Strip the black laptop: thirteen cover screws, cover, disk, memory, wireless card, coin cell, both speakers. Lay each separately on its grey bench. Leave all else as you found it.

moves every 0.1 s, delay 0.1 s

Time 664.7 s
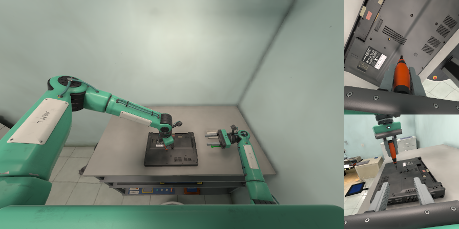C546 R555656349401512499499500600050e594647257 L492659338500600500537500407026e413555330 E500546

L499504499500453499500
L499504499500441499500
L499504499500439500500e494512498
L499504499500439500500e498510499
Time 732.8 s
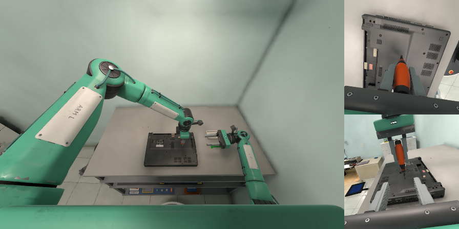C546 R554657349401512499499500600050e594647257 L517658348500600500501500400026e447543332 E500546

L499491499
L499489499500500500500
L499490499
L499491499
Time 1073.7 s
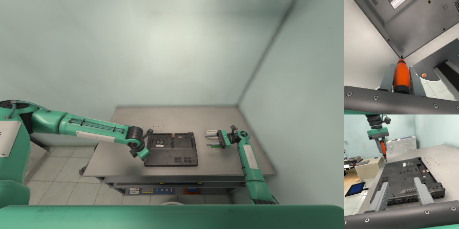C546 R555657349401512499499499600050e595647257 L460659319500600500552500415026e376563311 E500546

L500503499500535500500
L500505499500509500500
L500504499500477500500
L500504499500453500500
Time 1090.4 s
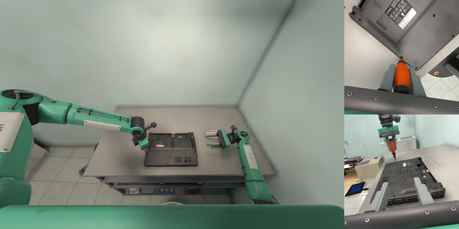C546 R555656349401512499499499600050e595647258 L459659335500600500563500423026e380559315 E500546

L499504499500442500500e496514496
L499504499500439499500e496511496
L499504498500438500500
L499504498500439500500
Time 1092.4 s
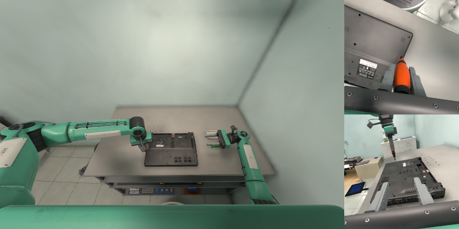C546 R555657349401512499499499600050e595647258 L459659335499600500409499459026e374585303 E500546

L500504500501439499500e500515493
L500504500500438499500e500516492
L499504499501439500500e501516492
L499504499501443500500e501516492
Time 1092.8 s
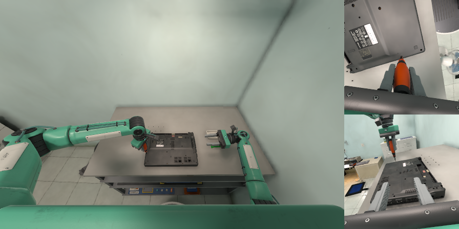C546 R555657349401512499499499600050e595647258 L459659335500600500476500403026e374590301 E500546

L499504499501464500500e501511495
L499504499500486500500
hold
hold
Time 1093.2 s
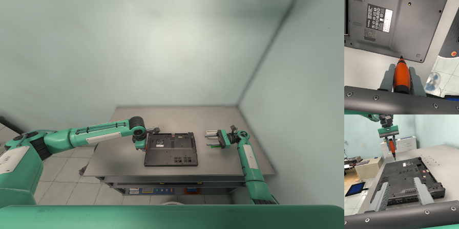C546 R555657349401512499499499600050e595647258 L459659335500600500507500400026e374593299 E500546

L499501499
L499498499500504500500
L499497499500524500500
L500498499501547500500e499488506
L500498498501558500500
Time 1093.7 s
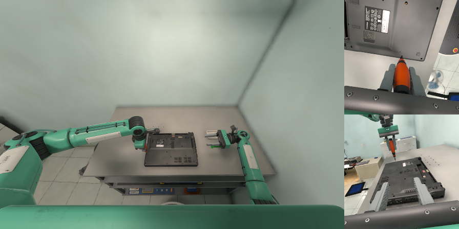C546 R555657349401512499499500600050e595647257 L459659334500600500482500402026e374590300 E500546

L500498498500559500500
L500499499499560500500e501486507
L500500499499559500500
L500499500500560500500
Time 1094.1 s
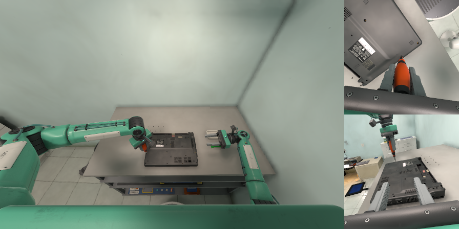C546 R555657349401512499499499600050e595647257 L459659334500600500413500451026e373585303 E500546

L500499499500560500500e501486507
L500499498500560500500
L500499499500561500500
L500499499500560500500e502486507
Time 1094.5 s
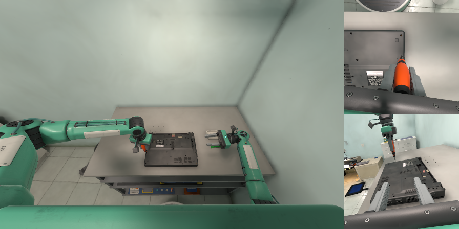C546 R555657349401512499499499600050e595647257 L459659334500600500407500537026e374579305 E500546

L500499499500560500500
L500499499500560500500
L499499499500560500500
L499498500500560500500e503487506
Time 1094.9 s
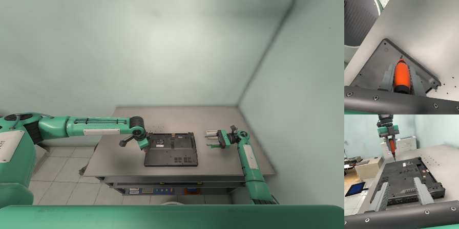C546 R555657349401512499499500600050e595647257 L459659334500600499472501596026e375574307 E500546

L500499499500560500500
L501499499500560500500e504486507
L500499499500560500500
L500499500500560500500
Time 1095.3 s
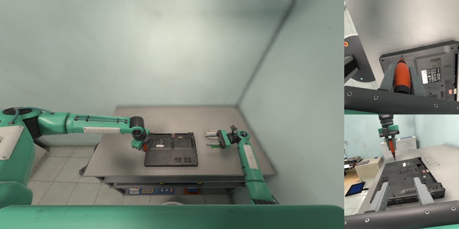C546 R555657349401512499499500600050e595647257 L459659334500600499557501582026e376568310 E500546

L500499499500560500500e504490505
L500499499500560499500
L500499499500560499500e504487505
L500499499500560500500
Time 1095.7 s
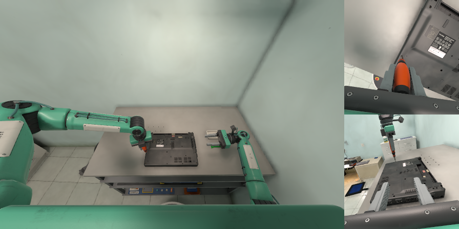C546 R555657349401512499499500600050e595647257 L459659334500600499600500507026e378564312 E500546

L500498499501561500500
L500499499500560500500e505488505
L500500499500556500500
L500502499500534500500
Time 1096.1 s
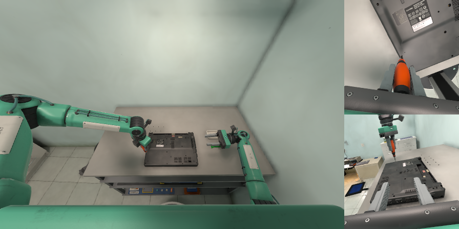C546 R555657349401512499499499600050e595647257 L459659334500600500568500427026e380559314 E500546

L500505499500509500500
L500504499500478500500
L500504499500453500500
L499504499500441499500e496512496
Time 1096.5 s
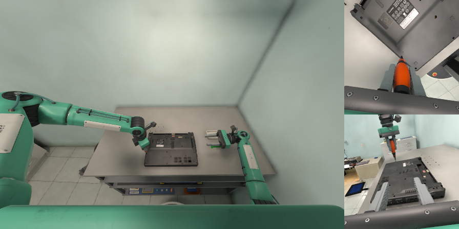C546 R555657349401512499499499600050e595647258 L459659335499600500570500428026e379561314 E500546

L499504499500438499500
L499504498500438500500
L500504498500438500500
L500504498500438500500
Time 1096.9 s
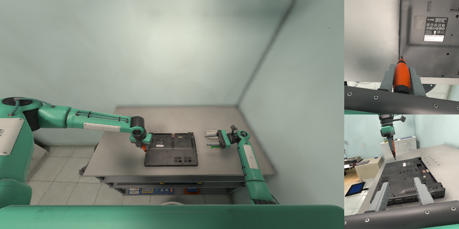C546 R555657349401512499499499600050e595647258 L459659335500600500600501509026e377566312 E500546

L499504499500438499500e498515495
L499504499500437499500e498514495
L500504499500438499500e497513495
L500504498500438500500
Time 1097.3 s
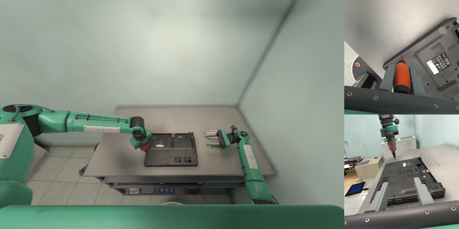C546 R555657349401512499499499600050e595647258 L459659335500600500555501584026e376570310 E500546

L500504499500439500500
L500504499500439499500
L500504499500438499500e497515493
L500504498501438499500e498513494
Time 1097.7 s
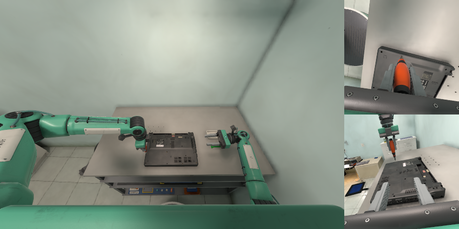C546 R555657349401512499499499600050e595647258 L459659335500600499469501595026e375576307 E500546

L500504499501438499500
L500504499500438499500
L500504499500439499500
L500504499500439499500e499513494
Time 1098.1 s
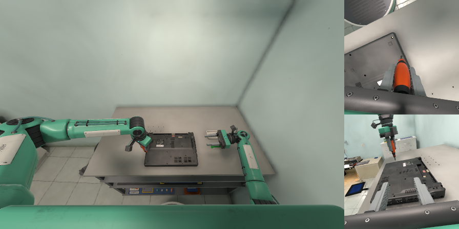C546 R555657349401512499499499600050e595647258 L459659335500600500406500535026e374582305 E500546

L500504499500438499500
L500504499500438500500
L500504499501438500500
L500504499501438500500e500516492
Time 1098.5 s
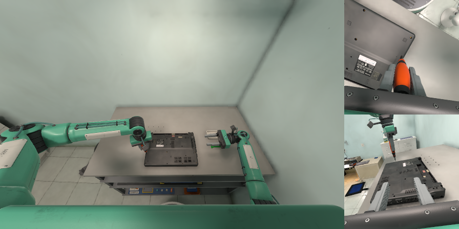C546 R555657349401512499499499600050e595647258 L459659335500600499414499449026e374588302 E500546

L499504499501438499500e500513493
L499504500500439499500
L499504500500442499500
L500504499501463500500
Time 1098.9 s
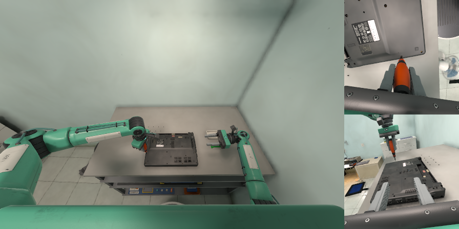C546 R555657349401512499499499600050e595647258 L459659335500600499485499401026e374593299 E500546

L500504499501485500500
hold
hold
L499501499
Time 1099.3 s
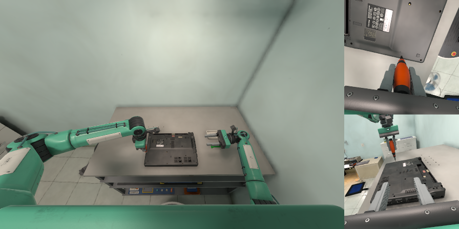C546 R555657349401512499499499600050e595647258 L459659335500600500507500400026e374594299 E500546

L499498499500503500500
L499497499500524500500e499492504
L500498499500547500500
L500498499500558500500e500485508
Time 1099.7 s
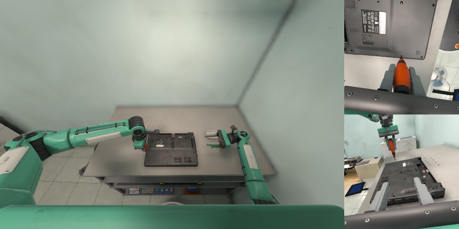C546 R555656349401512499499500600050e595647257 L459658334500600500472500404026e374591299 E500546

L500499499500559500500
L500499499500560500500
L500499498500560500500e500486507
L500499499500560500500
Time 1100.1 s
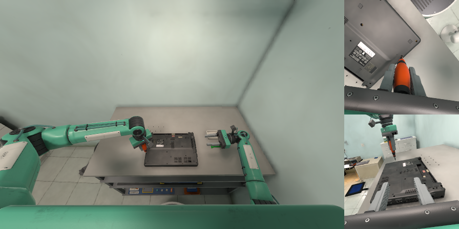C546 R555657349401512499499500600050e595647257 L459658334500600500408500461026e373586302 E500546

L500499499500560500500
L500499499500560500500e502486507
L500498499500560500500
L500499499500561500500
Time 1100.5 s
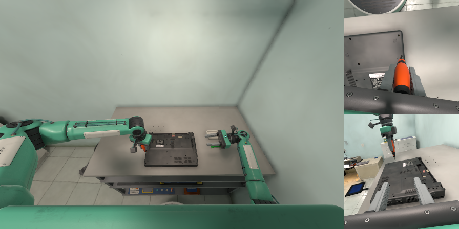C546 R555657349401512499499499600050e595647257 L459658334500600500412500547026e374580305 E500546

L500500499500561500500e503487507
L499499499500559500500
L499498499500560500500
L500499499500560500500
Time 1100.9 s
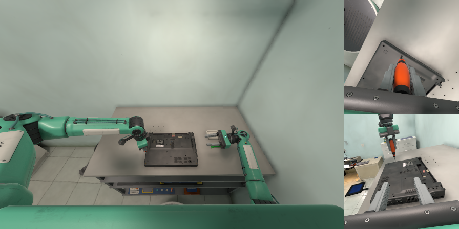C546 R555657349401512499499500600050e595647257 L459659334500600499482501598026e374575307 E500546

L500499500500560500500e505488507
L500499499500560500500
L500499499501560500500
L500499499501561500500e505489506
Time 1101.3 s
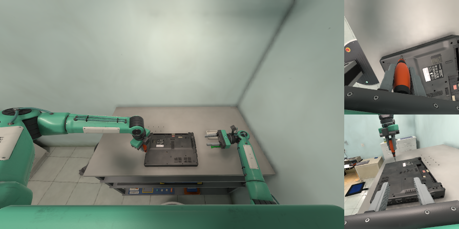C546 R555657349401512499499500600050e595647257 L459659334500600500566500575026e375570309 E500546

L500499499500560500500
L500499499500560500500
L500499499500560500500e506488506
L500498499500560500500
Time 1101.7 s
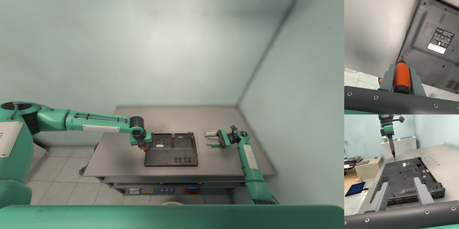C546 R555657349401512499499500600050e595647257 L459659334500600500600500496026e377565311 E500546

L500499499500560500500
L500500499500560500500e507490506
L501500499500556500500
L500502499500535500500
